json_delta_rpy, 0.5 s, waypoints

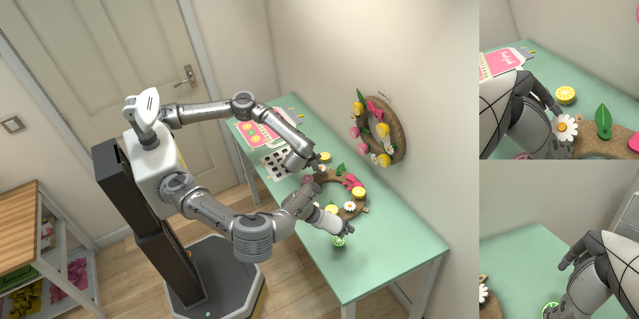R 557 -449 120, 37 21 -90, 49 -87 0, 41, tips 12 11 134, 17 90 135, 7 47 80, -11 43 71. L 664 -123 78, 44 -16 -88, -33 -94 1, 27, tips 14 -20 134, 17 -77 136, 7 -48 68, -11 -47 60. Base. Camera 155 -1113 1301, 13 71 -70, 90 -37 -21

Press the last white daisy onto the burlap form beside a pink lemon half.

{"right": {"thumb": {"thumb_x": 0.0, "thumb_y": -0.1, "thumb_z": 0.0}, "index": {"index_x": 0.0, "index_y": -0.2, "index_z": 0.0}, "middle": {"middle_x": 0.0, "middle_y": 0.5, "middle_z": -0.3}, "ring": {"ring_x": -0.1, "ring_y": 0.7, "ring_z": -0.4}}, "left": {"position": {"x": 0.0, "y": -0.3, "z": -13.2}, "rotation": {"roll": 0.1, "pitch": 0.1, "yaw": 0.5}, "grip": 0.12, "thumb": {"thumb_x": 1.0, "thumb_y": -19.3, "thumb_z": -3.9}, "index": {"index_x": 1.8, "index_y": 20.5, "index_z": -5.6}, "middle": {"middle_x": 0.0, "middle_y": 0.2, "middle_z": 0.2}, "ring": {"ring_x": 0.0, "ring_y": 0.7, "ring_z": 0.3}}, "base": {"forward": 0.1, "left": 0.2, "turn_left": 0.0}}
